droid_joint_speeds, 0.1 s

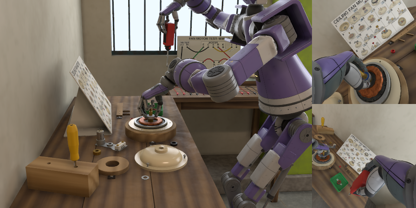R joints 127 86 -69 127 -85 85 -151, 388 -298 392, 1 0 -100, 97 24 0, 36, tips 15 13 124, 24 63 126, 5 66 124, -10 43 55. L joints 81 33 -81 113 24 -82 78, 494 46 81, 4 0 -100, -100 2 -4, 27, tips 15 -25 124, 24 -66 125, 6 -67 125, -10 -43 56. Torso joints 457. Base. Camera 574 1307 509, -8 -95 -29, -100 8 1

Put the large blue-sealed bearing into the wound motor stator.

[0.00, 0.00, 0.00, 0.00, 0.00, 0.00, 0.00, 0.78, 0.000, 0.000, 0.000, 0.000, 0.000, 0.000, 0.000, 0.000, 0.000, 0.000, 0.000, 0.000, 0.00, 0.00, 0.00, 0.00, 0.00, 0.00, 0.00, 0.87, -0.009, 0.096, 0.026, 0.008, -0.043, 0.014, 0.000, -0.043, 0.017, 0.000, 0.000, 0.000, 0.000, 0.000, 0.000, 0.00]
